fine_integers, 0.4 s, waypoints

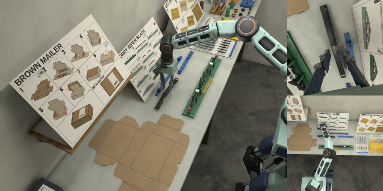R 659 -61 911, 0 1 -100, 100 -5 0, 31. Base. Camera 257 858 1926, 35 -58 -73, -89 -45 -7
65851,-6107,91076,-22675,-21662,-32,3063,0,0,0

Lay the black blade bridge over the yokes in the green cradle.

65863,-6199,88667,-22717,-21704,-133,3063,22,-1,5
